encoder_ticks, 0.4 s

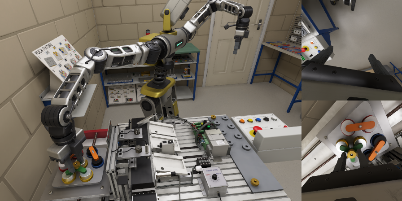R joints 65 112 -95 51 -64 74 103, 66 -767 988, 0 0 -100, -20 98 0, 34. L joints -32 134 43 108 -55 81 -137, 397 244 1162, 0 0 -100, 0 100 0, 110. Torso joints 475. Base. Camera 512 -958 1485, -46 71 -53, 85 52 -4
2793,3322,962,2628,1314,2895,3225,34,1685,3570,2537,3281,1423,2970,490,110,475,0,0,2048

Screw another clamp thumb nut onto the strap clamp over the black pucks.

2779,3330,989,2632,1308,2910,3230,34,1685,3569,2536,3281,1422,2970,490,110,475,0,0,2048
